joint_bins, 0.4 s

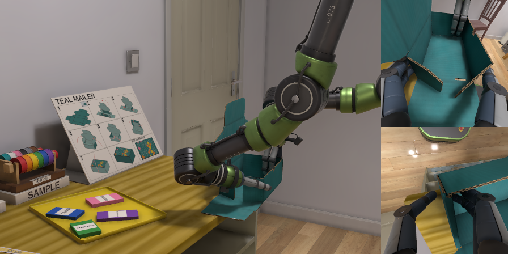R joints -17 -3 89 -28 -88 -77, 435 -140 29, 2 21 -98, -12 97 21, 28, tips 0 -23 145, 12 22 146, -12 22 147. L joints 10 9 52 51 -112 -28, 430 73 46, 20 -89 -42, -98 -21 -1, 126, tips 0 84 141, 12 -67 147, -12 -65 145. Torso joints 801. Base. Camera -248 1217 478, 59 -78 -20, -80 -60 1

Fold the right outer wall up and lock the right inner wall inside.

149 130 129 162 145 88 30 128 135 126 128 123 126 128 125 127 128 128 128 128 128 128 255 128 136 123 128 124 127 128 119 127 128 128 128 128
